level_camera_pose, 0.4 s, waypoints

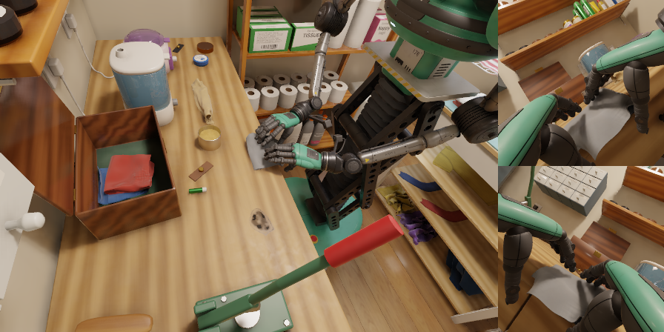R 133 615 593, -51 72 -48, -57 -69 -43, 93, tips 15 -7 124, 21 101 126, 4 101 126, -13 102 122, -28 100 104. L 156 617 528, -68 72 15, 72 69 -7, 93, tips 15 7 124, 21 -101 126, 4 -101 126, -13 -101 122, -28 -101 104. Base. Camera 614, 7 78 63, 100 -10 0
R533654398449572452443431457093t500500500i500500500m500500500r500500500l500500500 L539654382432572515572569493093t500500500i500500500m500500500r500500500l500500500 B500500500

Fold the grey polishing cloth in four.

R528654395448570451444429458076t501518503i499494501m500496500r500496500l500498501 L533654382431571515571570493090t500495501i500503501m500501500r500504500l500502502
